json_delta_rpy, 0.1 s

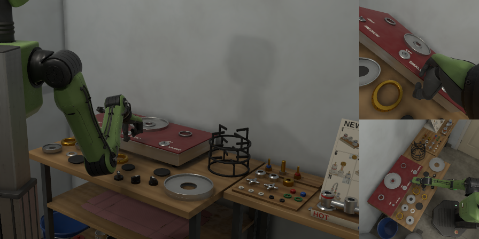R 518 -258 892, 11 -3 -99, 94 -31 11, 10, tips 17 28 106, 18 64 108, 6 43 74, -10 40 66. Base. Camera -1250 -767 1559, 94 17 -30, 18 -98 2

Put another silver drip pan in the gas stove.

{"arm": {"position": {"x": -20.3, "y": -9.8, "z": -6.5}, "rotation": {"roll": 0.0, "pitch": -0.8, "yaw": -0.9}, "grip": 0.10, "thumb": {"thumb_x": 0.7, "thumb_y": 3.2, "thumb_z": 1.0}, "index": {"index_x": -0.8, "index_y": 3.0, "index_z": 2.1}, "middle": {"middle_x": 0.0, "middle_y": 0.0, "middle_z": 4.0}, "ring": {"ring_x": 0.0, "ring_y": 0.0, "ring_z": 4.0}}}
